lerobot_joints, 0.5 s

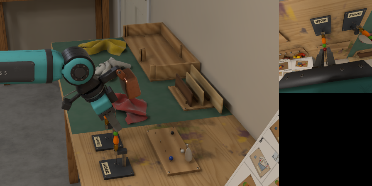R joints -22 -21 117 0 56 0, 513 181 153, 43 17 -88, -37 93 0, 11. Camera 643 -936 826, -5 89 -45, 100 6 1
{"j1.pos": -21.8, "j2.pos": -20.8, "j3.pos": 116.6, "j4.pos": 0.1, "j5.pos": 56.3, "j6.pos": 0.0, "grip.pos": 10}

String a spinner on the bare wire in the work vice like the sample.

{"j1.pos": -21.9, "j2.pos": -20.8, "j3.pos": 116.9, "j4.pos": 0.1, "j5.pos": 56.0, "j6.pos": 0.1, "grip.pos": 19}
